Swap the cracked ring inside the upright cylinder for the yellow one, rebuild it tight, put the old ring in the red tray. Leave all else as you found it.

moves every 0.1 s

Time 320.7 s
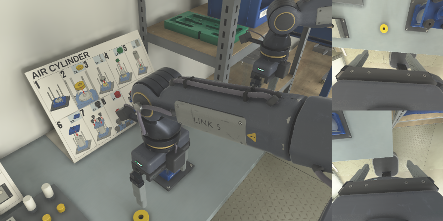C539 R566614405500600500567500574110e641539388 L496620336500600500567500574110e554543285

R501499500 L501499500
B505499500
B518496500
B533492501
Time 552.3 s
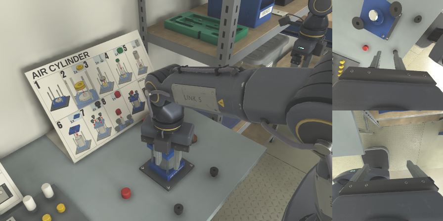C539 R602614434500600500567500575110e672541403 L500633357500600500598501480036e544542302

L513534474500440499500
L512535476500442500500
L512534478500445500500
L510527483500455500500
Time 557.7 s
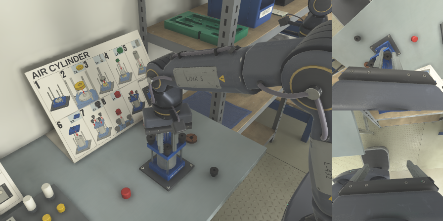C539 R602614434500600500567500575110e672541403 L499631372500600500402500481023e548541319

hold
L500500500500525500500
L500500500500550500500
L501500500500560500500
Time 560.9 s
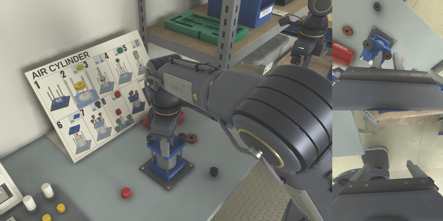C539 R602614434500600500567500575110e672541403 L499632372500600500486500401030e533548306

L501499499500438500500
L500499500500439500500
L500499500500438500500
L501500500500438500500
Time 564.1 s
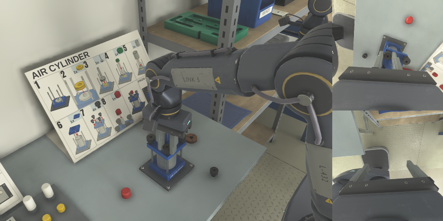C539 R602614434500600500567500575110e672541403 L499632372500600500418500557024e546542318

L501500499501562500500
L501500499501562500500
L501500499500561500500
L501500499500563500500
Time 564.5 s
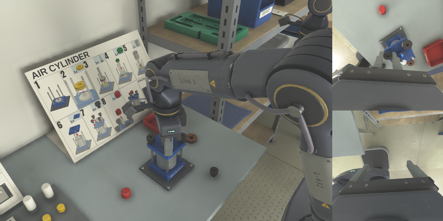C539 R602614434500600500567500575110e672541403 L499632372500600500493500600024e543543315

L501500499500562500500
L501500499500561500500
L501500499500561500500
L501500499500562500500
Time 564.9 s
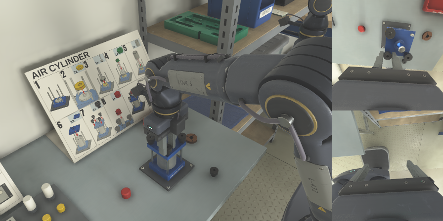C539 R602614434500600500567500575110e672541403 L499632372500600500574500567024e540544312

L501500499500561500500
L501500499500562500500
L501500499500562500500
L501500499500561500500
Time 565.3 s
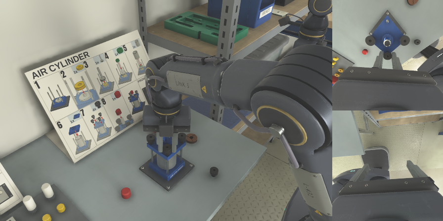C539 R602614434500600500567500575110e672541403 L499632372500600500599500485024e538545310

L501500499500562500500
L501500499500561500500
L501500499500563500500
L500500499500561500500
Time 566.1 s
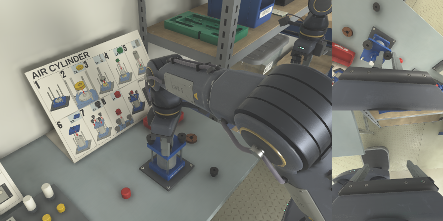C539 R602614434500600500567500575110e672541403 L499632372500600500464500407024e532548305

L500500499500513500500
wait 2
L500500499500500500515
L500500499500500500506
hold
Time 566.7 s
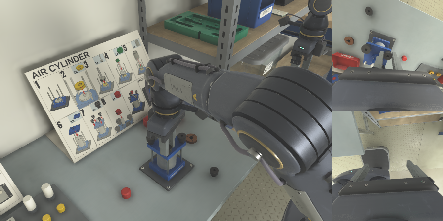C539 R602614434500600500567500575110e672541403 L499632372500600500453500412024e532549305

hold
hold
hold
L501499500500495500500
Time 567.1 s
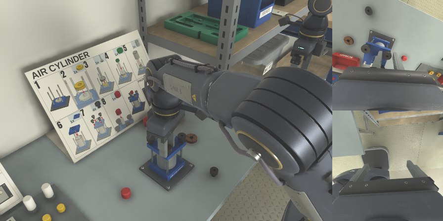C539 R602614434500600500567500575110e672541403 L499632372500600500454500411030e532549305

L501499500500475500500
L501499499500453500500
L502499499500441500500
L501499500500439500500
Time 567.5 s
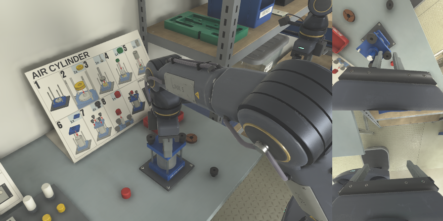C539 R602614434500600500567500575110e672541403 L499632372500600500519500402030e534547307

L501499500500438500500
L500499500500438500500
L501500499500439500500
L501500499500439500500
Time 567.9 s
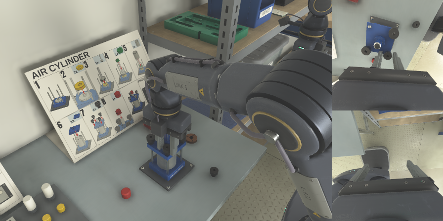C539 R602614434500600500567500575110e672541403 L499632372500600500589500454030e536546309

L501499499500439500500
L500499500500438500500
L500499500500439500500
L501499499500439500500
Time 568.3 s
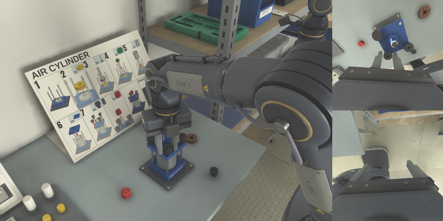C539 R602614434500600500567500575110e672541403 L499632372500600500591500541030e539544311

L501499499500439500500
L501500499500439500500
L501500500500438500500e503499504
L501499500500439500500
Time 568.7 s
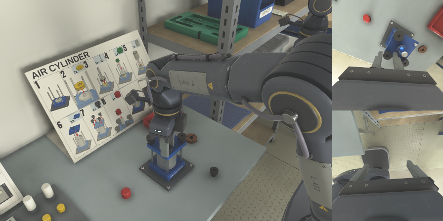C539 R602614434500600500567500575110e672541403 L499632372500600500525500597030e542543313

L500499499500440500500
L500499499500439500500
L501500499500438500500
L501499499500438500500
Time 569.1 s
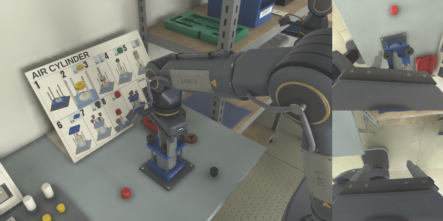C539 R602614434500600500567500575110e672541403 L499632372500600500440500580030e544542316

L501499499500438500500
L500499500500439500500
L500500500500439500500
L501499499500442500470
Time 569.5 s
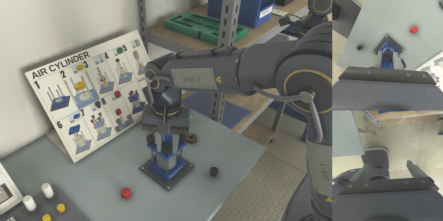C539 R602614434500600500567500575110e672541403 L499632372501600500400501503030e547542319

L501499499500463501500
L501500499500487501500
L500500499
hold
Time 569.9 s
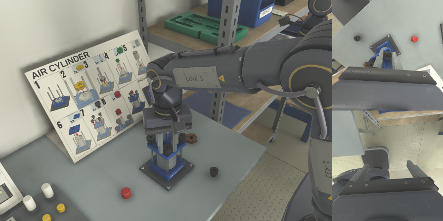C539 R602614434500600500567500575110e672541403 L499632372500600500402500481024e548541320

hold
L501499499500504500500
L501499499500525500500
L501500499500547500500
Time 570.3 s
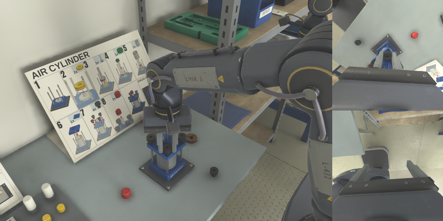C539 R602614434500600500567500575110e672541403 L499632372500600500400500505024e548541319

L501500499500560500500
L501500499500562500500
L501500499500562500500
L501500499500560500500
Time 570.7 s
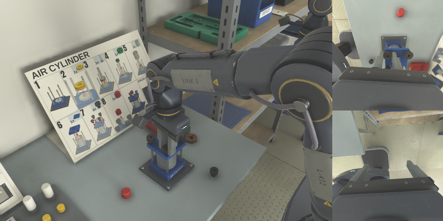C539 R602614434500600500567500575110e672541403 L499632372500600500441500581024e545542316

L501500499500562500500
L501500499500561500500
L501500499500562500500
L501500499500562500500
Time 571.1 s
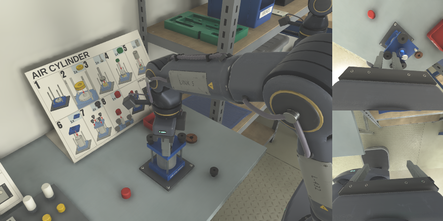C539 R602614434500600500567500575110e672541403 L499632372500600500527500596024e542543313

L501500499500561500500
L501500499500561500500
L501500499500562500500
L501500499500561501500
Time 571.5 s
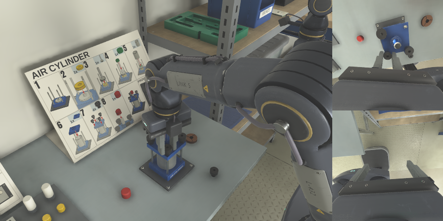C539 R602614434500600500567500575110e672541403 L499632372500600500592500539024e539544311

L501500499500561501500
L501500499500562500500
L501500499500562500500
L501500499500562501500
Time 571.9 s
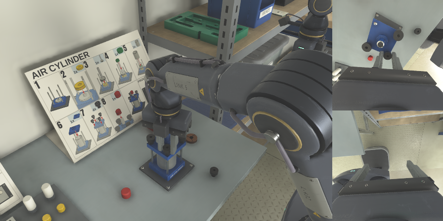C539 R602614434500600500567500575110e672541403 L499632372500600500588500452024e537546309

L501500499500561501500
L501500499500561500500
L501500499500562500500
L501500499500562500500
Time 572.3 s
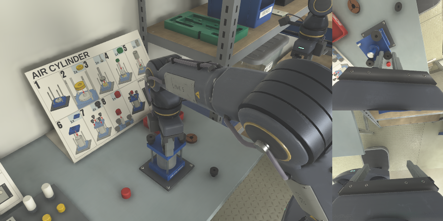C539 R602614434500600500567500575110e672541403 L499632372500600500517500401024e534547307

L501500499500561500500
L501500499500557500500
L501500499500536500500
L501500499500514500500
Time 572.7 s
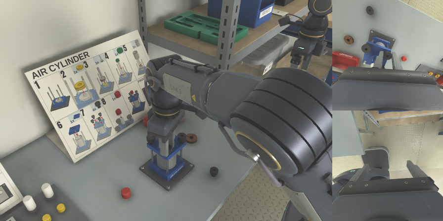C539 R602614434500600500567500575110e672541403 L499632372500600500454500411024e532549305

hold
hold
L501500499500499500515
L501500499500499500506
hold
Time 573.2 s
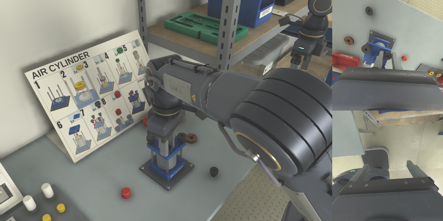C539 R602614434500600500567500575110e672541403 L499632372500600500453500412024e532549305

hold
L500499500500496500500
L500499500500475500500
L501499500500453500500
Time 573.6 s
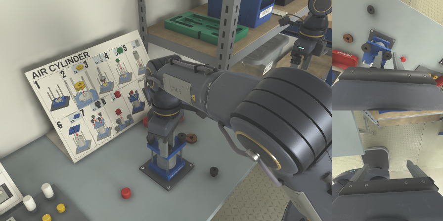C539 R602614434500600500567500575110e672541403 L499632372500600500466500406030e532549306

L501499499500441500500
L501499499500438501500
L500499499500439501500
L500499500500438500500
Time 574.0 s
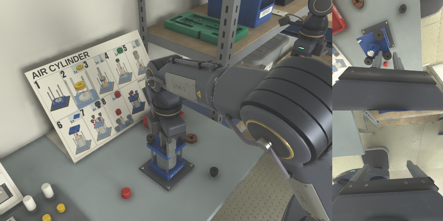C539 R602614434500600500567500575110e672541403 L499632372500600500551500414030e535547308

L500499500500439500500
L501499500500438500500
L501499499500438500500
L501500499500438500500
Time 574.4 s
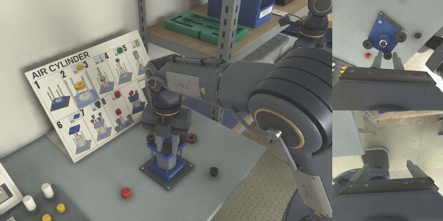C539 R602614434500600500567500575110e672541403 L499632372500600500599500486030e538545310

L501500499500439500500
L501499500500438500500
L500499499500437500500
L501499499500439500500
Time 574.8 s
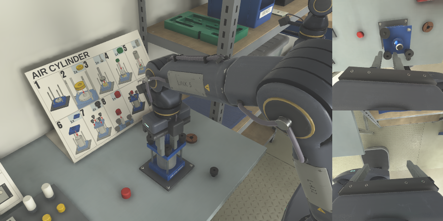C539 R602614434500600500567500575110e672541403 L499632372500600500573500569030e540544312

L501500499500439500500
L501499500500438500500
L500499499500438500500
L500499499500438500500
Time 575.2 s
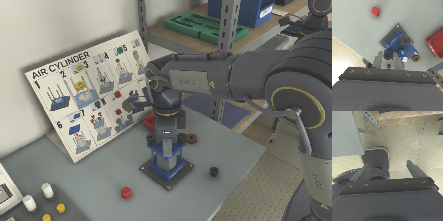C539 R602614434500600500567500575110e672541403 L499632372500600500492500600030e543543315

L501500499500438500500
L501500500500438500500
L501499500500439500500
L500499499500439501500e505499505
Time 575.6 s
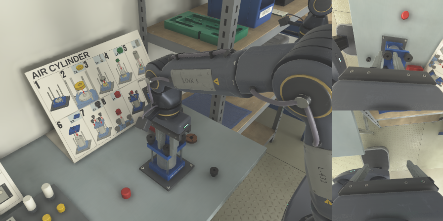C539 R602614434500600500567500575110e672541403 L499632372501600500416501555030e546542318

L501499499500440501500
L501499499500444500470
L501499500500464500500
hold
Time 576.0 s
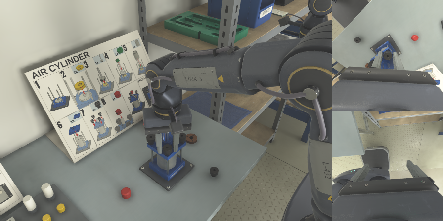C539 R602614434500600500567500575110e672541403 L499632372500600500401500483030e548541320

L500500499
hold
hold
L501500499500504500500
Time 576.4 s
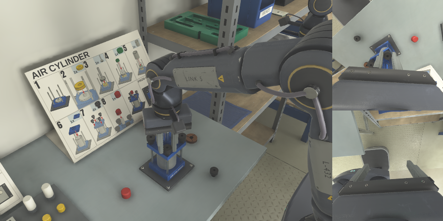C539 R602614434500600500567500575110e672541403 L499632372500600500402500481023e548541320

L501500499500525500500
L501500499500548500500
L501500499500558500500
L501500499500562500500
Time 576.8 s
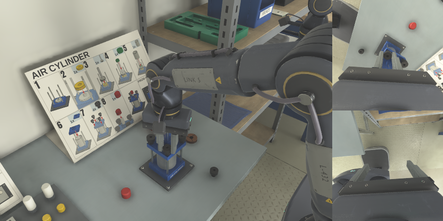C539 R602614434500600500567500575110e672541403 L499632372500600500407500538023e546542318

L501500499500561500500
L500500499500561500500
L500500499500562500500
L500500499500561500500
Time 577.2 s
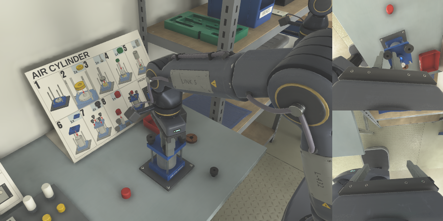C539 R602614434500600500567500575110e672541403 L499632372500600500471500596023e543543315

L500500499500562500500
L500500499500561500500
L500500499500562500500
L500500499500561500500
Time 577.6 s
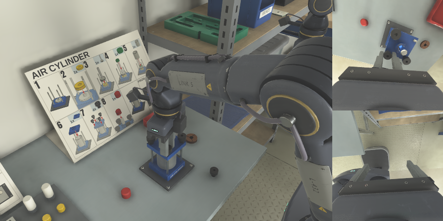C539 R602614434500600500567500575110e672541403 L499632372500600500557500582023e540544312

L500500499500561500500
L501500499500562500500
L501500499500561500500
L501500499500563500500
